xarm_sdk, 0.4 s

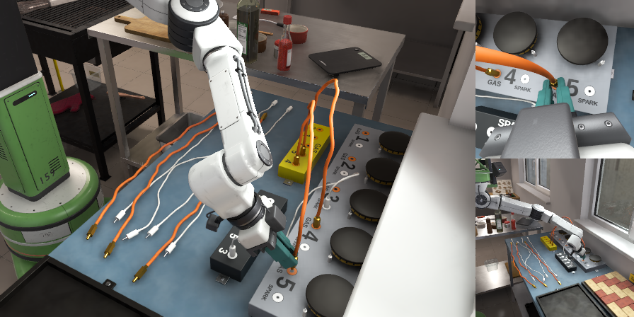R 990 -215 79, 57 21 -79, 34 -94 0, 12. Base. Camera 1152 -726 721, -37 70 -61, 88 48 1
arm.set_servo_cartesian([990.4, -215.2, 78.5, 179.8, -37.4, 20.1])
arm.set_gripper_position(106)
base.move(0.0, 0.0, 0.0)

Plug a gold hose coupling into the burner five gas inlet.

arm.set_servo_cartesian([989.5, -214.5, 66.7, 179.8, -37.5, 20.0])
arm.set_gripper_position(0)
base.move(0.0, 0.1, 0.0)
